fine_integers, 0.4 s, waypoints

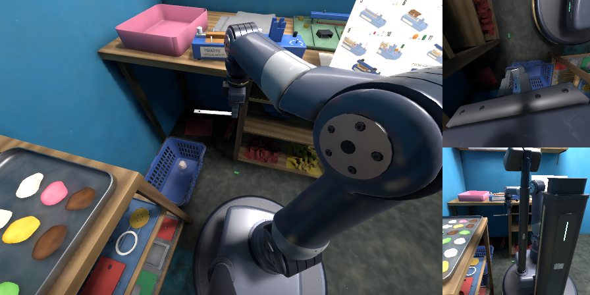R 428 222 694, 1 0 -100, -99 -16 -1, 15. Base. Head 14 56. Camera 26 171 1074, 53 14 -84, 24 -97 0
42794,22236,69362,-23873,20275,-103,1527,0,0,0,2454,9770

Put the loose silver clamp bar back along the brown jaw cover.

42796,22239,80002,-23861,20265,-86,0,2,2,0,2445,9769
